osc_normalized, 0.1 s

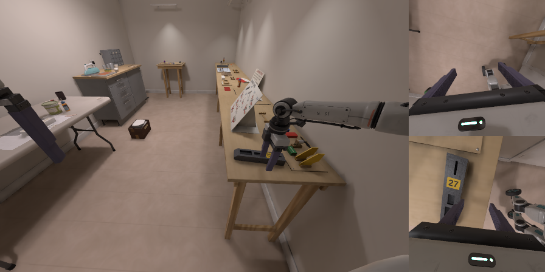R 475 -437 73, -1 0 -100, -93 37 1, 76. L 456 267 323, 0 0 -100, -1 -100 0, 128. Base. Head -19 36. Camera 153 -29 526, 77 -27 -58, -33 -94 0

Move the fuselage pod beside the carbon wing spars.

[0.034, -0.015, 0.000, 0.000, 0.000, -0.014, -0.19, 0.000, 0.000, 0.000, 0.000, 0.000, 0.000, -1.00, 0.000, 0.000, 0.000, 0.000, 0.000]
